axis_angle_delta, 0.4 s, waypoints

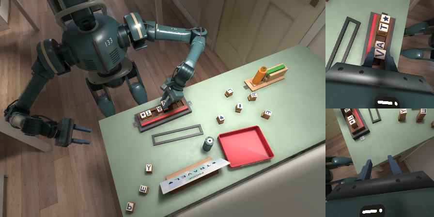R 453 -178 139, 19 64 -74, 96 -28 1, 45. L 417 206 103, 0 -53 -85, -100 1 -1, 28. Base. Camera 871 63 884, -48 14 -87, 39 92 -7

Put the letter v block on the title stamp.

right position: 0.0 0.0 0.0; rotation: -0.52 0.85 0.11 0.1
left position: 0.0 0.0 -1.0; gripper: 2.1
base: 0.0 0.0 0.0
